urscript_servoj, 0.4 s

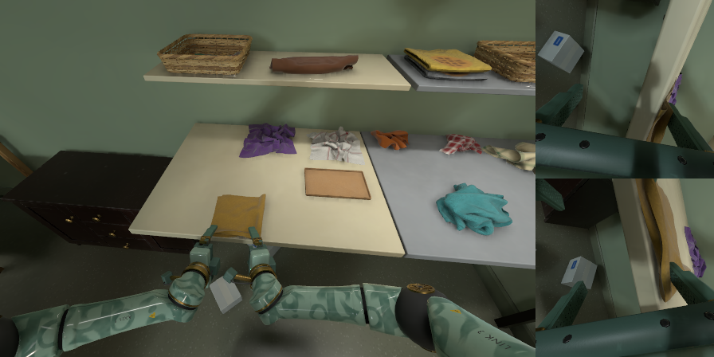R joints 43 6 -100 80 -11 -69 38, 434 90 782, 81 35 -47, 50 0 86, 110. L joints 19 43 -70 104 -22 -67 27, 430 211 781, 87 0 -49, 49 1 87, 110. Torso joints 371. Base. Head 6 46. Camera 135 8 1409, 69 7 -72, 10 -99 0
servoj([0.7461, 0.1085, -1.7540, 1.3890, -0.1968, -1.2088, 0.6546]) # right
rq_move(0) # right
servoj([0.3249, 0.7517, -1.2305, 1.8111, -0.3781, -1.1726, 0.4650]) # left
rq_move(0) # left
set_torso([0.371])
set_base([0.000, 0.000, 0.0000])
set_head([0.1006, 0.8001])

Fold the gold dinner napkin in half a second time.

servoj([0.6847, 0.0889, -1.7828, 1.3277, -0.3776, -1.2577, 0.7551]) # right
servoj([0.2592, 0.7220, -1.2352, 1.7507, -0.5932, -1.1974, 0.6081]) # left
rq_move(1) # left
set_base([0.000, 0.000, -0.0001])
